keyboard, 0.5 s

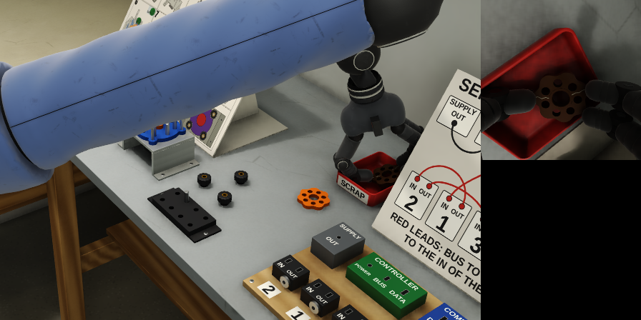R 312 806 1157, 34 94 2, 94 -34 5, 47, tips 0 -36 160, 15 33 161, -15 33 161. Camera 832, 3 56 83, 100 -5 0

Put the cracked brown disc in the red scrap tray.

> d1 r1 s1 thumb 0 -4 2 index 0 5 1 middle 0 4 0
